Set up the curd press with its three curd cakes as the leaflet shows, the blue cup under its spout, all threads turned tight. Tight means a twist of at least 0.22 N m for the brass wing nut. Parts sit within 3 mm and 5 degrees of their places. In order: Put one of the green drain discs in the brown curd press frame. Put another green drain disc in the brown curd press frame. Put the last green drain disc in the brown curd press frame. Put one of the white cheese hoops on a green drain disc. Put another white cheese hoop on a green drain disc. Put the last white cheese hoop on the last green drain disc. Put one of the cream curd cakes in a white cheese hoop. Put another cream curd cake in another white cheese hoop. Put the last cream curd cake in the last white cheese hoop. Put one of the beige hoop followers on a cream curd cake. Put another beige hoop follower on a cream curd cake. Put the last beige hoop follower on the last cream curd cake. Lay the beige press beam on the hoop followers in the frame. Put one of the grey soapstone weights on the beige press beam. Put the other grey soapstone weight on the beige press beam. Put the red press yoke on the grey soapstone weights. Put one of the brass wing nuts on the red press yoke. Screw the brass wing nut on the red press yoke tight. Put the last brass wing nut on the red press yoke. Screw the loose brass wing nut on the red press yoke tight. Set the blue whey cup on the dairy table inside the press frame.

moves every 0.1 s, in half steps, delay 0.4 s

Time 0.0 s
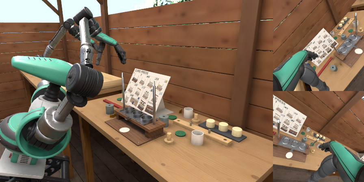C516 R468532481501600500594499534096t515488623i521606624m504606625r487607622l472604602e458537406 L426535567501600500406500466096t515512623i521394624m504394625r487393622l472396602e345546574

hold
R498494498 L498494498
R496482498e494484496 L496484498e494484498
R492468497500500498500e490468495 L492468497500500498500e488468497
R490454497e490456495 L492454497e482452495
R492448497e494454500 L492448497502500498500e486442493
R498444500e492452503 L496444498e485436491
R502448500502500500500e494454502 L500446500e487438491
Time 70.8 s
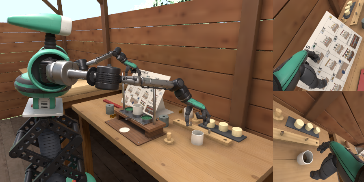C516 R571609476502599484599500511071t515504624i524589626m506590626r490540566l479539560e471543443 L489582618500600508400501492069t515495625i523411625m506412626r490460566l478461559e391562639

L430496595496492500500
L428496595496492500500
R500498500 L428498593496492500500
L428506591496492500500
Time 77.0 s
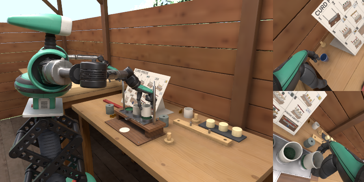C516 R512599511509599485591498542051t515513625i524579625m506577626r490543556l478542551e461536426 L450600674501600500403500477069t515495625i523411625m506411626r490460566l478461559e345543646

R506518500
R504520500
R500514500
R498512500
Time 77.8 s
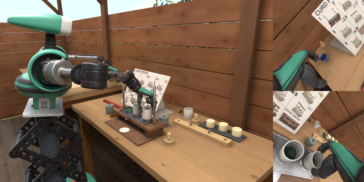C516 R512603511508599485591499542051t515513625i524579625m506577626r490543556l478542551e462537427 L450600674501600500403501477069t515495625i523411625m506411626r490460566l478461559e345543646

hold
hold
Rt500509499i500495499m500495499
Rt500499500i500499500m500499500
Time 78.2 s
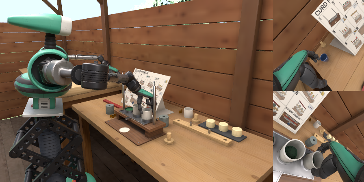C516 R512605511508599485591498542051t515513624i524579625m506577626r490543556l478542551e462538427 L450600674501600500403501477069t515495625i523411625m506411626r490460566l478461559e345543646

Ri500501500m500501500
Rt500499500i500502500m500502500
Rt500499500i500503500m500503500
Rt500498500i500503500m500503500
Rt500493500i500508500m500509500r500498504l500499503
Rt500495500i500506500r500499503
Rr500498507l501498506
Rr500500504
Rr500500504l500500503
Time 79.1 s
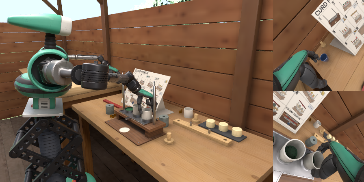C516 R512605511508599485591499542057t515510624i524582625m506581626r490543556l478542551e462538427 L450600674501600500403501477069t515495625i523411625m506411626r490460566l478461559e345543646

R500498500r500500502l500500502
Rr500500502l500500502
hold
R498488504r500499501
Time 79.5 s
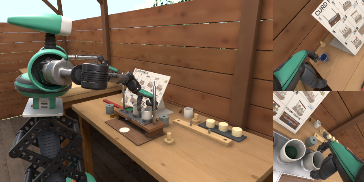C516 R512605511508599485591499542069t515505624i524588625m506588626r490541563l479539557e462538427 L450600674501600500403501477069t515495625i523411625m506411626r490460566l478461559e345543646

R497468512r500499501
R494452532502498502500
R492452561504496502500
R490456585506494504500
R488460597508490505500
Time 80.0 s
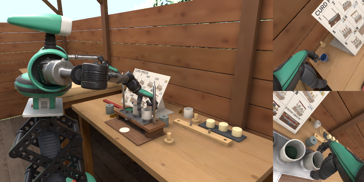C516 R512603511508599485591499541069t515504624i524588625m506588626r490541565l479540559e462537428 L450600674501600500403500477069t515495625i523411625m506411626r490460566l478461559e345543646

R487460599510488505500e530478564
R487460599513488507500
R487460599513488507500
R487460599513488507500
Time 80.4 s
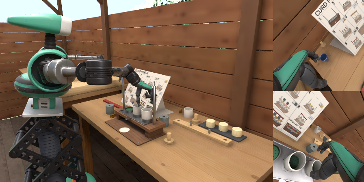C516 R510594525507599489590499544069t515504624i524588625m506588626r490540566l479540559e468534437 L450600674501600500403501477069t515495625i523411625m506411626r490460566l478461559e345543646

R488464593510492503500
R489468581506496502500
R492478557504498502500
R496488528
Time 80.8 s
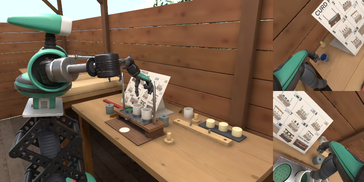C516 R508586545503600497585500552069t515504624i524588625m506588626r490540566l479540559e473530451 L450600674500600500403501477069t515495625i523411625m506411626r490460566l478461559e345543646

hold
hold
hold
hold
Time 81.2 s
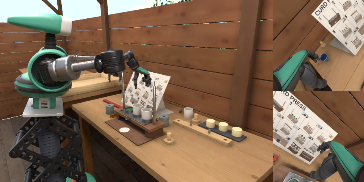C516 R506581560500600501584499555069t515504624i524588625m506588626r490540566l479540559e475529460 L450600674500600500403500477069t515495625i523411625m506411626r490460566l478461559e345543646

hold
B501498501
B503491505
R500500498 B506480510
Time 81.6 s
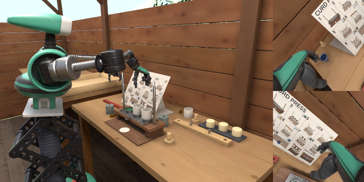C516 R506580560500600501584499555069t515504624i524588625m506588626r490540566l479540559e475529460 L450600674501600500403501477069t515495625i523411625m506411626r490460566l478461559e345543646

B509468515
B512458519
B515449523
B517442527
B519436530
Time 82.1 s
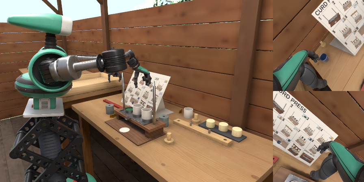C516 R507580559501600501583499556069t515504624i524588625m506588626r490540566l479540559e481529457 L450600672501600500403501475069t515495625i523411625m506411626r490460566l478461559e347543639

B520433532
B521432532
B520433532
B519435530
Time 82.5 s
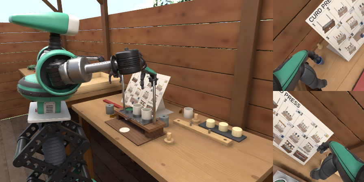C516 R519580550500600501579499562069t515504624i524588625m506588626r490540566l479540559e500529447 L453600658501600500405501469069t515495625i523411625m506411626r490460566l478461559e353543619

B518439528
B516445525
B514454522
B511464517
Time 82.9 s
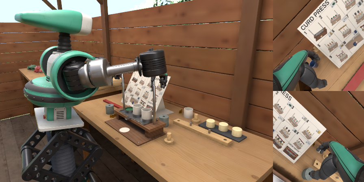C516 R534581541500600501573499569069t515504624i524588625m506588626r490540566l479540559e524529436 L459600643500600500408500460069t515495625i523411625m506411626r490460566l478461559e362543594

B508474512
B504485507
hold
hold
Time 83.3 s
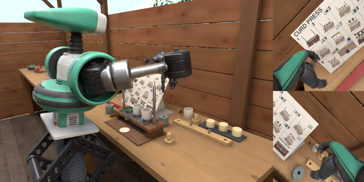C516 R546581534500600501568499573069t515504624i524588625m506588626r490540566l479540559e542529430 L464600631500600500411500454069t515495625i523411625m506411626r490460566l478461559e370543578

hold
hold
hold
R523516513i500502500m500501500
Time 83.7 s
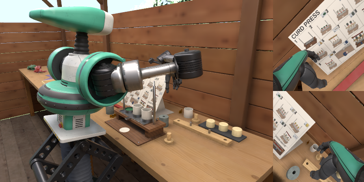C516 R549581533500600501567499575069t515504624i524588625m506588626r490540566l479540559e545529429 L466600628500600500412500452069t515495625i523411625m506411626r490460566l478461559e371543575

R544532529
R563550544
R575558549
R584564553
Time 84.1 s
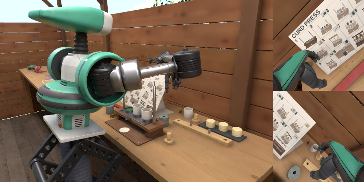C516 R549581533500600501567499575069t515504624i524588625m506588626r490540566l479540559e545529430 L465600628500600500412500453069t515495625i523411625m506411626r490460566l478461559e371543575

R584564553
R582562553
R577560549
R563554540
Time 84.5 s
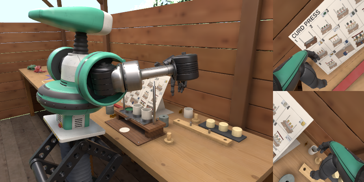C516 R560589541499600501567500575070t515504624i524590625m506589626r490540566l479540559e544534436 L465600629500600500412501452069t515495625i523411625m506411626r490460566l478461559e371543575

R544546527
R523528515502500496500
hold
hold
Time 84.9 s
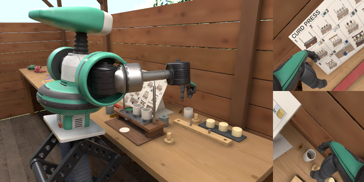C516 R576602551499600500566501575070t515504624i524590625m506589626r490540566l479540559e540542450 L465600629500600500412501452069t515495625i523411625m506411626r490460566l478461559e371543575

hold
hold
R501522514
R502546526
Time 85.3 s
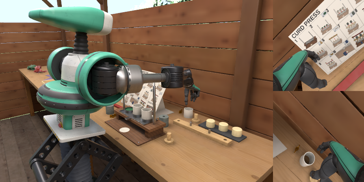C516 R582609555500600500566500575070t515504624i524590625m506589626r490540566l479540559e537547457 L465600629500600500412501453069t515495625i523411625m506411626r490460566l478461559e371543575

R498564524
R499564514
R500556504
R500542500
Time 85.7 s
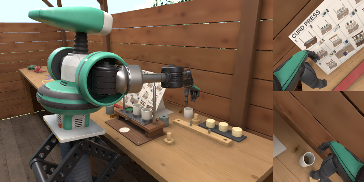C516 R582611557500600501566500575070t515504624i524590625m506589626r490540566l479540559e534550461 L465600628500600500412501452069t515495625i523411625m506411626r490460566l478461559e371543575

R500522498
hold
R500500500
hold
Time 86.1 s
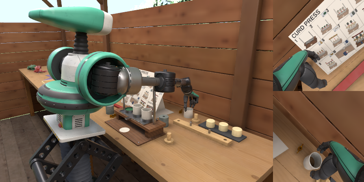C516 R582623559499600500566500575070t515504624i524590625m506589626r490540566l479540559e529555466 L465600629500600500412500453069t515495625i523411625m506411626r490460566l478461559e371543575

hold
Rt500505500i500495500m500495500
hold
Rt500505500i500495500m500495500
Rt500504500i500495500m500495500
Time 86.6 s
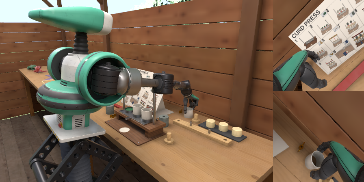C516 R582626559500600501567500575070t515504624i524590625m506589626r490540566l479540559e528557467 L465600629500600500412501452069t515495625i523411625m506411626r490460566l478461559e371543575

Rt500504500i500495500m500495500
Rt500504500i500495500m500495500
Rt500504500i500495500m500494500
Rt500499500i499500500m500498500
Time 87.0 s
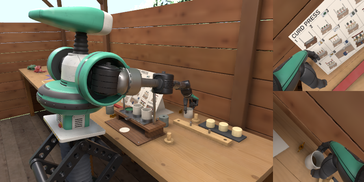C516 R582626559500600501567500575059t515510624i524584625m506583626r490540566l479540559e528557467 L465600629500600500412500452069t515495625i523411625m506411626r490460566l478461559e371543575

Rt501506500i499498500m500498499
Rt501514498i499495499m500495498r500500497l500500498
Rt501519498i500492499m500492498
Ri500492499r500500497l501500497
